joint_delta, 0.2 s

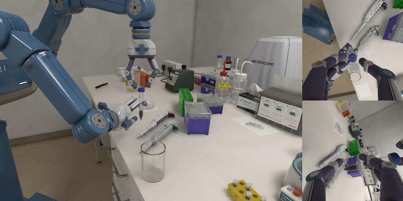R joints 115 -15 76 103 -74 -122, 631 117 1027, 11 98 -18, 35 13 93, 45, tips 0 -32 146, 12 23 145, -12 37 148. L joints 137 -12 57 9 -78 -147, 648 120 1133, -1 0 -100, 89 45 -1, 30, tips 0 24 145, 12 -23 147, -12 -23 146. Torso joints 740. Camera 919 -488 1311, -34 88 -34, 93 36 1

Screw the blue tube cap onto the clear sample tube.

R500500500500500500502t500500500i500543499m500461487 L497500510500513499491t500495500i500504500m500504500
